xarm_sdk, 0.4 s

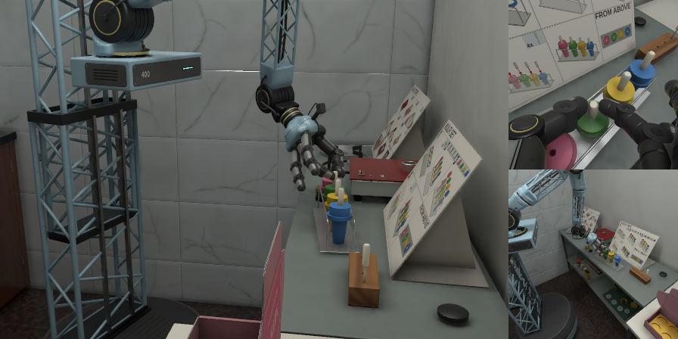R 678 37 143, 74 -32 -59, -37 -93 3, 11, tips 0 -18 176, 30 95 176, 0 16 178, -30 100 175. Camera 1111 -1269 527, -43 86 -27, 89 45 0
arm.set_servo_cartesian([678.3, 37.2, 143.3, 176.7, -53.5, -19.0])
arm.set_gripper_position(63)
arm.move_thumb(0.0, -18.3, 175.7)
arm.move_index(30.3, 94.9, 176.4)
arm.move_middle(0.0, 16.3, 178.0)
arm.move_ring(-30.3, 99.7, 174.6)

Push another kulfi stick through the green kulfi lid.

arm.set_servo_cartesian([681.9, 30.3, 171.5, 176.6, -53.5, -19.4])
arm.set_gripper_position(111)
arm.move_thumb(0.0, -23.4, 175.8)
arm.move_index(30.3, 99.8, 174.0)
arm.move_middle(0.0, 20.3, 177.8)
arm.move_ring(-30.3, 103.5, 172.2)
